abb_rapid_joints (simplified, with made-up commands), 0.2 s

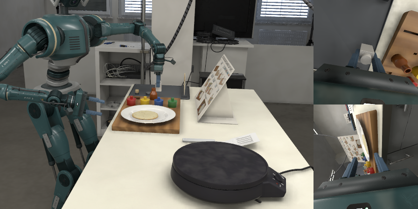R joints -37 44 -5 130 46 -6 74, 362 -197 921, 83 51 -24, -20 -12 -97, 50. L joints 95 64 -112 107 -93 73 -118, 425 324 924, 0 0 -100, 34 -94 0, 35. Torso joints 443. Base. Camera 1208 -1494 1432, -38 87 -30, 91 41 3
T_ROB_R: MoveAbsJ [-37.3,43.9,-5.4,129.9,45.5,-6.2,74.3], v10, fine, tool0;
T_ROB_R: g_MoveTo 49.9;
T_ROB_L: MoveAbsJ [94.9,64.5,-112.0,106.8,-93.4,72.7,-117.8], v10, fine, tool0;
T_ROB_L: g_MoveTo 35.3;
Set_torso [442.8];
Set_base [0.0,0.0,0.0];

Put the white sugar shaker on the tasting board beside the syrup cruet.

T_ROB_L: MoveAbsJ [94.0,60.9,-111.0,112.7,-95.0,73.2,-108.1], v300, fine, tool0;
T_ROB_L: g_MoveTo 0.0;
Set_base [0.0,-0.1,0.0];
